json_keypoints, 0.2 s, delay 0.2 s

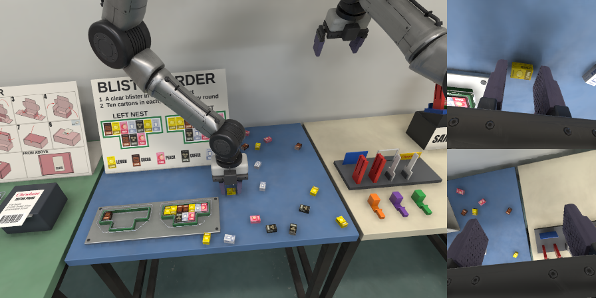R 269 -135 324, 37 0 -93, 0 -100 0, 94. L 49 192 26, 0 0 -100, -2 -100 0, 35. Base. Camera -456 207 576, 78 0 -63, -6 -100 -6
{"right": {"points": [224.2, -134.7, 434.8, 269.0, -77.9, 323.4, 269.1, -191.9, 323.7]}, "left": {"points": [48.9, 191.7, 146.4, 48.3, 164.3, 26.4, 49.6, 219.0, 26.4]}, "base": [0.0, 0.0, 0.000]}

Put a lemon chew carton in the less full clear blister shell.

{"right": {"points": [224.1, -134.8, 434.8, 268.9, -78.0, 323.4, 269.0, -192.0, 323.7]}, "left": {"points": [48.4, 190.8, 137.0, 47.6, 163.3, 17.1, 49.2, 217.9, 17.0]}, "base": [0.0, -0.1, 0.000]}
